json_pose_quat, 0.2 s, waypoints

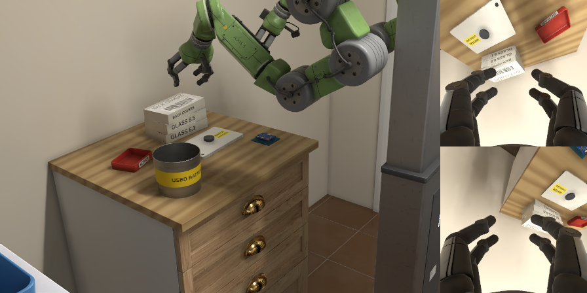R 532 -174 1154, 57 15 -81, -43 89 -13, 55, tips 18 -36 147, 18 36 147, -18 35 147, -18 -36 147. L 532 174 1152, 57 -16 -81, 43 89 13, 56, tips 18 36 147, 18 -36 147, -18 -36 147, -18 36 147. Base. Camera -540 1297 1628, 59 -69 -41, -78 -63 -6
{"right": {"position": [0.532, -0.174, 1.154], "rotation": [0.308, -0.230, 0.923, 0.006], "gripper": 0.055, "thumb": [0.018, -0.036, 0.147], "index": [0.018, 0.036, 0.147], "middle": [-0.018, 0.035, 0.147], "ring": [-0.018, -0.036, 0.147]}, "left": {"position": [0.532, 0.174, 1.152], "rotation": [0.311, 0.233, 0.921, -0.007], "gripper": 0.056, "thumb": [0.018, 0.036, 0.147], "index": [0.018, -0.036, 0.147], "middle": [-0.018, -0.036, 0.147], "ring": [-0.018, 0.036, 0.147]}, "base": [0.000, 0.000, 0.000]}

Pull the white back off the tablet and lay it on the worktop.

{"right": {"position": [0.530, -0.175, 1.154], "rotation": [0.311, -0.228, 0.923, 0.009], "gripper": 0.056, "thumb": [0.018, -0.037, 0.147], "middle": [-0.018, 0.036, 0.147]}, "left": {"position": [0.531, 0.173, 1.153], "rotation": [0.311, 0.234, 0.921, -0.006], "thumb": [0.018, 0.037, 0.147]}, "base": [0.010, 0.019, -0.038]}
